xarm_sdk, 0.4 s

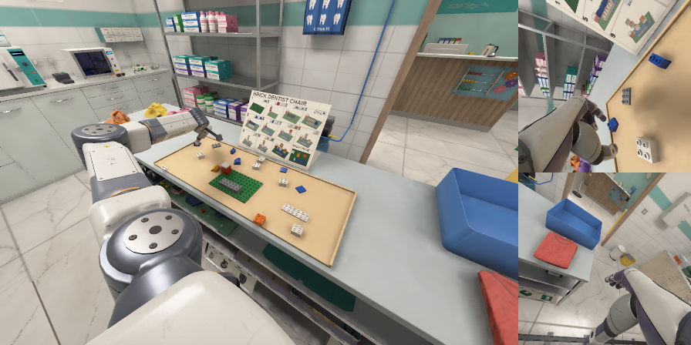R 351 -486 308, 0 0 -100, 100 0 0, 96, tips 15 -12 123, 21 106 124, 4 106 125, -13 107 122, -28 104 102. L 364 867 89, -26 51 -82, -83 -55 -8, 29, tips 15 -16 125, 15 -77 126, 6 -43 74, -10 -40 66, -22 -39 60. Base. Head 52 39. Camera 103 67 518, 48 61 -63, 78 -62 0
right.set_servo_cartesian([351.0, -485.7, 307.6, 180.0, -0.1, 90.1])
right.set_gripper_position(850)
right.move_thumb(14.9, -12.0, 123.1)
right.move_index(21.1, 105.6, 124.2)
right.move_middle(3.9, 106.3, 125.3)
right.move_ring(-12.6, 106.7, 121.6)
right.move_little(-28.1, 104.4, 102.2)
left.set_servo_cartesian([364.4, 866.6, 89.1, -174.6, 34.3, -53.6])
left.set_gripper_position(257)
left.move_thumb(15.1, -16.3, 124.6)
left.move_index(14.9, -77.2, 125.6)
left.move_middle(6.3, -43.5, 74.3)
left.move_ring(-9.7, -40.1, 66.3)
left.move_little(-21.5, -39.3, 59.8)
base.move(0.0, 0.0, 0.0)
head.move(51.6, 39.1)

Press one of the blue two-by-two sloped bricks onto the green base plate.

right.set_servo_cartesian([350.9, -485.8, 307.5, 180.0, -0.1, 90.0])
left.set_servo_cartesian([371.3, 954.3, 77.4, -172.6, 42.0, -48.3])
left.set_gripper_position(256)
left.move_thumb(14.7, -16.0, 124.8)
left.move_index(15.3, -77.4, 125.4)
left.move_middle(6.0, -43.5, 74.8)
left.move_ring(-9.7, -40.8, 66.3)
left.move_little(-20.6, -39.3, 59.4)
base.move(0.0, -0.1, 0.0)
